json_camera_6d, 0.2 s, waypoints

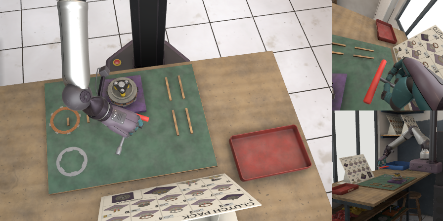R -114 46 1061, 1 31 95, 95 29 -11, 0, tips 18 34 106, 19 53 108, 7 45 63, -10 43 56, -22 42 50. Base. Camera 1949, 4 -42 -90
{"arm": {"position": [-0.114, 0.046, 1.061], "rotation": [0.309, -0.905, 0.292, 0.951, 0.289, -0.110], "gripper": 0.000, "thumb": [0.018, 0.034, 0.106], "index": [0.019, 0.053, 0.108], "middle": [0.007, 0.045, 0.063], "ring": [-0.010, 0.043, 0.056], "little": [-0.022, 0.042, 0.050]}, "base": [0.000, 0.000, 0.000]}

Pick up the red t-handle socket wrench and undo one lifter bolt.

{"arm": {"position": [-0.118, 0.020, 1.039], "rotation": [0.513, -0.858, 0.029, 0.840, 0.494, -0.225], "gripper": 0.000, "thumb": [0.018, 0.037, 0.104], "index": [0.020, 0.047, 0.105], "middle": [0.007, 0.045, 0.063], "ring": [-0.011, 0.042, 0.056], "little": [-0.022, 0.042, 0.051]}, "base": [0.000, 0.000, 0.000]}
